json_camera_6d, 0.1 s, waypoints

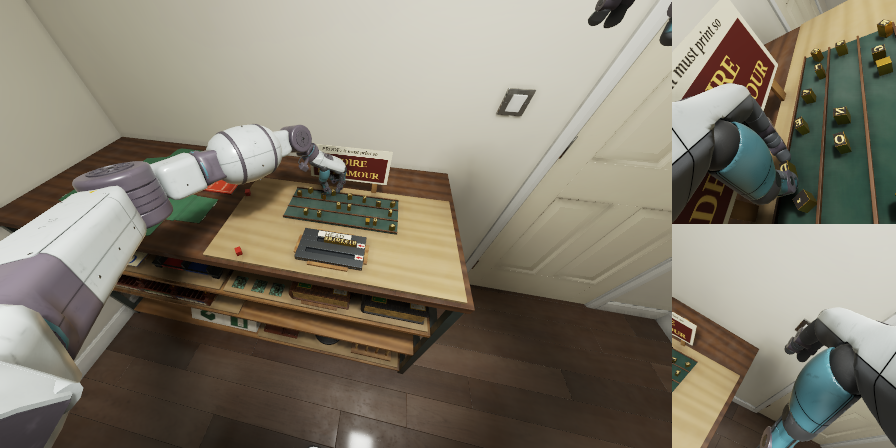R 395 -269 306, 0 68 74, 20 -72 66, 119, tips 21 -14 152, 30 130 154, 6 130 155. L -9 -135 910, 2 64 76, -95 25 -19, 4, tips 21 -40 154, 24 -74 156, 9 -54 93. Base. Head 12 47. Camera 626, 0 -68 -74
{"right": {"position": [0.395, -0.269, 0.306], "rotation": [-0.980, -0.148, 0.135, 0.200, -0.721, 0.663], "gripper": 0.119, "thumb": [0.021, -0.014, 0.152], "index": [0.030, 0.130, 0.154], "middle": [0.006, 0.130, 0.155]}, "left": {"position": [-0.009, -0.135, 0.910], "rotation": [0.314, 0.723, -0.616, -0.949, 0.250, -0.191], "gripper": 0.004, "thumb": [0.021, -0.040, 0.154], "index": [0.024, -0.074, 0.156], "middle": [0.009, -0.054, 0.093]}, "base": [0.000, 0.000, 0.000], "head": [0.203, 0.826]}

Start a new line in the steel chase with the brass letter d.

{"right": {"position": [0.395, -0.269, 0.306], "rotation": [-0.980, -0.148, 0.135, 0.200, -0.721, 0.664], "gripper": 0.119, "thumb": [0.021, -0.014, 0.152], "index": [0.030, 0.130, 0.154], "middle": [0.006, 0.130, 0.155]}, "left": {"position": [-0.009, -0.135, 0.911], "rotation": [0.314, 0.723, -0.616, -0.949, 0.250, -0.191], "gripper": 0.000, "thumb": [0.022, -0.049, 0.151], "index": [0.026, -0.065, 0.152], "middle": [0.009, -0.054, 0.089]}, "base": [0.000, -0.001, 0.000], "head": [0.203, 0.826]}
